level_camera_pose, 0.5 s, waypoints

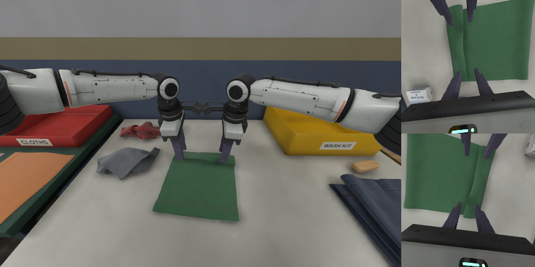R 83 384 405, -8 99 11, 7 -10 99, 40. L -70 384 417, 9 99 10, -7 10 -99, 40. Base. Head 0 36. Camera 448, 0 58 81, 100 0 0
R521596351492599511507490599040 L482596354509599510493510401040 B500500500 E500500

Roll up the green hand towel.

R521596353491599506507494600040 L483596355510599505493505400040
